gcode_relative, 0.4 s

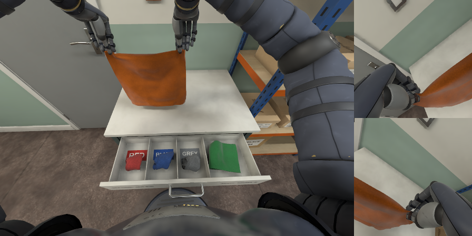R 581 -56 1132, 3 0 -100, 100 -9 3, 0, tips 14 39 125, 21 54 127, 1 51 125, -12 47 122, -28 49 109. L 593 188 1132, 3 0 -100, -100 8 -3, 0, tips 14 -39 125, 22 -53 126, 2 -50 125, -13 -47 122, -28 -49 109. Base. Head -5 52. Camera 125 -6 1310, 61 -5 -79, -9 -100 0

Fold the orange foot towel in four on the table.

G4 P0
